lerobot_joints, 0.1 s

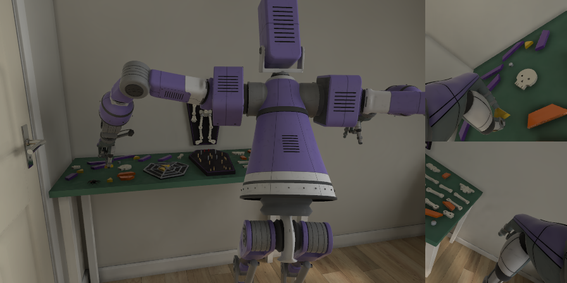R joints 115 113 -90 129 84 -50 8, 360 -406 161, 0 0 -100, 98 17 0, 72, tips 15 -12 123, 15 106 124, 6 44 74, -10 40 66. L joints 80 116 -98 89 98 -12 8, 226 706 58, -5 8 -100, -82 -57 0, 9, tips 15 -30 125, 15 -62 126, 7 -45 63, -10 -43 56. Torso joints 405. Base. Camera -942 205 469, 97 3 -25, 4 -100 1
{"right_j1.pos": 115.1, "right_j2.pos": 113.0, "right_j3.pos": -90.3, "right_j4.pos": 129.3, "right_j5.pos": 83.9, "right_j6.pos": -50.0, "right_j7.pos": 8.2, "right_grip.pos": 75, "right_thumb_x.pos": 15.1, "right_thumb_y.pos": -12.3, "right_thumb_z.pos": 123.0, "right_index_x.pos": 15.3, "right_index_y.pos": 105.6, "right_index_z.pos": 123.7, "right_middle_x.pos": 6.0, "right_middle_y.pos": 43.5, "right_middle_z.pos": 74.2, "right_ring_x.pos": -10.0, "right_ring_y.pos": 40.0, "right_ring_z.pos": 65.8, "left_j1.pos": 80.3, "left_j2.pos": 116.3, "left_j3.pos": -98.3, "left_j4.pos": 88.7, "left_j5.pos": 98.4, "left_j6.pos": -12.2, "left_j7.pos": 8.1, "left_grip.pos": 9, "left_thumb_x.pos": 15.0, "left_thumb_y.pos": -29.6, "left_thumb_z.pos": 124.6, "left_index_x.pos": 15.3, "left_index_y.pos": -61.9, "left_index_z.pos": 125.9, "left_middle_x.pos": 6.8, "left_middle_y.pos": -44.6, "left_middle_z.pos": 63.3, "left_ring_x.pos": -9.9, "left_ring_y.pos": -42.5, "left_ring_z.pos": 56.3, "t1.pos": 405.4, "forward.pos": 0.0, "left.pos": 0.0, "turn_left.pos": 0.0}

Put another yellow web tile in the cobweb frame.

{"right_j1.pos": 115.1, "right_j2.pos": 113.1, "right_j3.pos": -90.3, "right_j4.pos": 129.3, "right_j5.pos": 84.0, "right_j6.pos": -49.9, "right_j7.pos": 8.1, "right_grip.pos": 75, "right_thumb_x.pos": 14.9, "right_thumb_y.pos": -12.0, "right_thumb_z.pos": 123.1, "right_index_x.pos": 15.4, "right_index_y.pos": 105.7, "right_index_z.pos": 124.1, "right_middle_x.pos": 5.9, "right_middle_y.pos": 43.3, "right_middle_z.pos": 74.7, "right_ring_x.pos": -10.0, "right_ring_y.pos": 40.1, "right_ring_z.pos": 65.7, "left_j1.pos": 75.4, "left_j2.pos": 117.2, "left_j3.pos": -95.3, "left_j4.pos": 94.6, "left_j5.pos": 72.4, "left_j6.pos": -12.5, "left_j7.pos": 39.5, "left_grip.pos": 0, "left_thumb_x.pos": 16.7, "left_thumb_y.pos": -44.9, "left_thumb_z.pos": 120.2, "left_index_x.pos": 18.1, "left_index_y.pos": -46.8, "left_index_z.pos": 120.8, "left_middle_x.pos": 6.8, "left_middle_y.pos": -44.6, "left_middle_z.pos": 63.2, "left_ring_x.pos": -9.9, "left_ring_y.pos": -42.6, "left_ring_z.pos": 56.2, "t1.pos": 405.8, "forward.pos": 0.1, "left.pos": 0.1, "turn_left.pos": 0.0}
